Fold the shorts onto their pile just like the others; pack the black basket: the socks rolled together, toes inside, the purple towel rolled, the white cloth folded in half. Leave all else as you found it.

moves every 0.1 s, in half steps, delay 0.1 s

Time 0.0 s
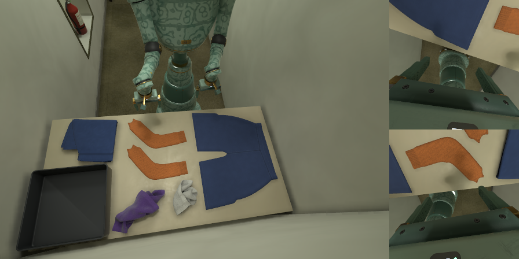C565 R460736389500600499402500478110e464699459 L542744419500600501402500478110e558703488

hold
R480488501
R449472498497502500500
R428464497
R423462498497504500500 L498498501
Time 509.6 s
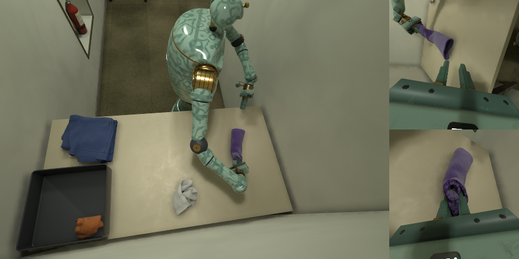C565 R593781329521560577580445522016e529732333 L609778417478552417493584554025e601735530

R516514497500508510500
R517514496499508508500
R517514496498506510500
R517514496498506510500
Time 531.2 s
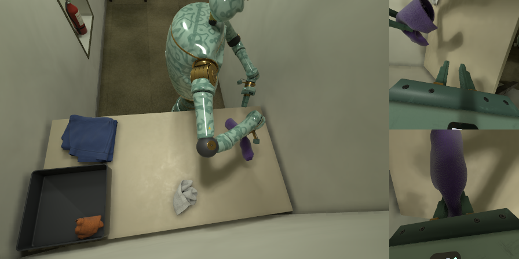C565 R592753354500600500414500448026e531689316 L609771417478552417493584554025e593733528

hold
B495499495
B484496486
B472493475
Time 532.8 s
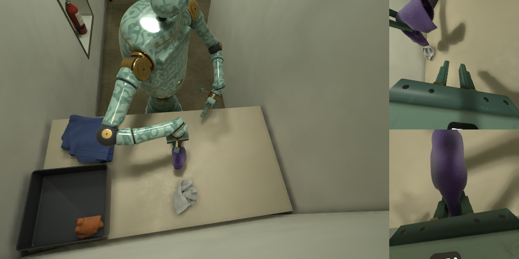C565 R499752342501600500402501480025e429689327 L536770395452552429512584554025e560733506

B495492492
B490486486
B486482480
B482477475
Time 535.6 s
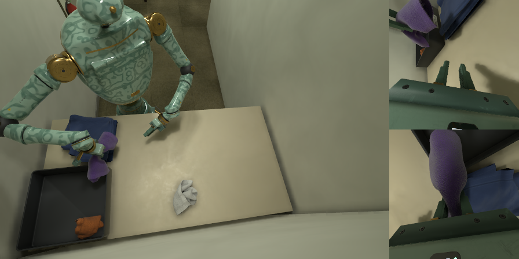C565 R400752324500600500401500515024e328689334 L453771361430552451530584546025e513733456

hold
hold
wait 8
R499498498500500500500
R491498489498490501500
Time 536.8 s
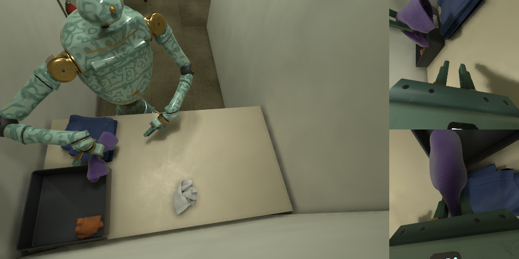C565 R400752324500600500401500515024e328689334 L453771361430552451530584546025e513733456

R483496480497482503500
R480494475496478501500
R478494474496476501500
R480496475497474503500
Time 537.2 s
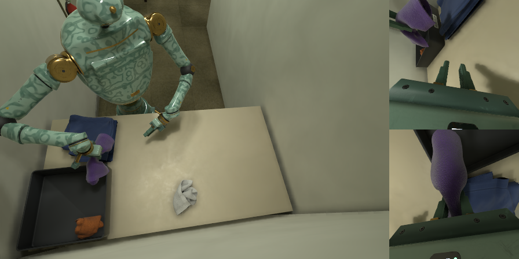C565 R397752320500600498400500504024e327687335 L453771361430552451530584546025e513733456

R480496475495474504500
R480496473494476502506
R480496473496476501500
R481498474497474503500
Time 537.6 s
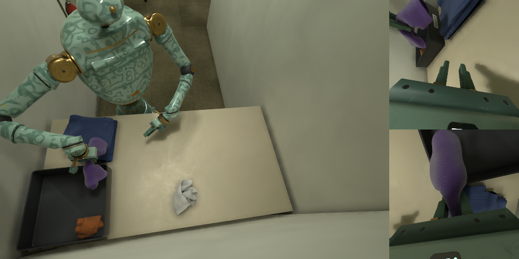C565 R392751314499600494401498484024e324683336 L453771361430552451530584546025e513733456

R481498474497474503500
R483496473496476501500
R481496471496476501500
R483498473496474501500
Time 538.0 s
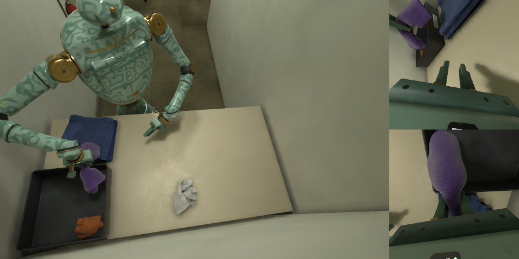C565 R389751308499600492405496468024e323680337 L453771361430552451530584546025e513733456

R483498473496474501500
R483498473494476502506
R483498473495476504500
R484498472497474503500
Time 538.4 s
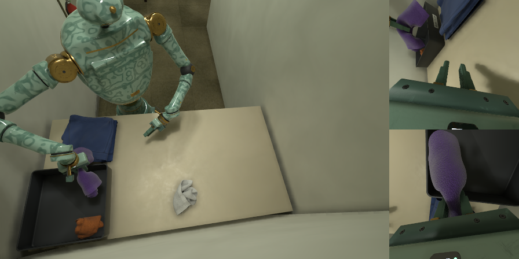C565 R385751302499599488413494451024e322678338 L453771361430552451530584546025e513733456

R484498472496474501500
R483498470496474501500
R484498472497476503500
R484498472496476501500
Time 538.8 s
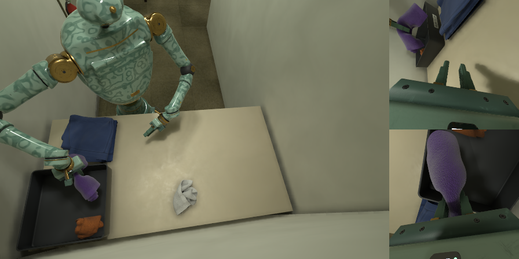C565 R381751295501599485425491434024e321676339 L453771361430552451530584546025e513733456

R484498472494474502500
R484498472495474504500
R486498470495476504500
R486498470495476504500
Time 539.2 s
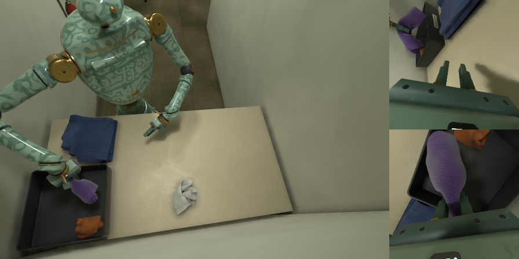C565 R378751289501599483437488423024e321675339 L453771361430552451530584546025e513733456

R483498470494476505500
R483500470494476505500
R484500472497476505500
R484500472497474505500
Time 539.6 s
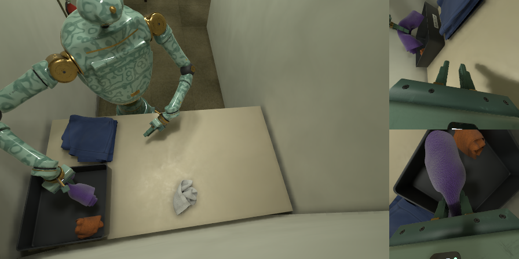C565 R375751283502598479452483414023e321676339 L453771361430552451530584546025e513733456

R484500472494476505500
R484502472494476505500
R486502470495476507500
R486502467495476507506
